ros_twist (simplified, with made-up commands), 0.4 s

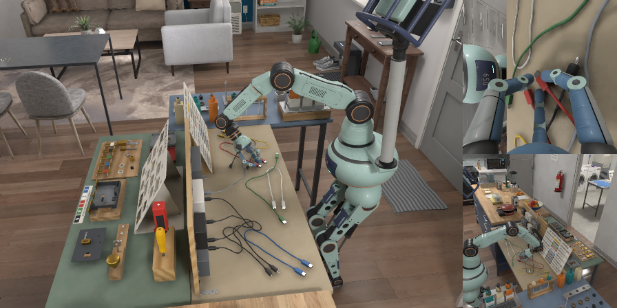R 437 -2 879, -55 45 -70, 55 -43 -71, 23, tips 0 -20 147, 19 0 145, -17 9 146. Base. Camera 707 1478 1965, -8 -82 -57, -99 11 -2

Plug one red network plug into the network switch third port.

twist: {linear: {x: 0.000, y: 0.000, z: 0.000}, angular: {x: 0.00, y: 0.00, z: 0.00}}
gripper: {position: 0.008}
thumb: {thumb_x: 0.000, thumb_y: 0.017, thumb_z: 0.000}
index: {index_x: -0.012, index_y: -0.015, index_z: -0.001}
middle: {middle_x: 0.008, middle_y: -0.004, middle_z: 0.000}
cmd_vel: {linear: {x: 0.000, y: 0.000}, angular: {z: 0.000}}
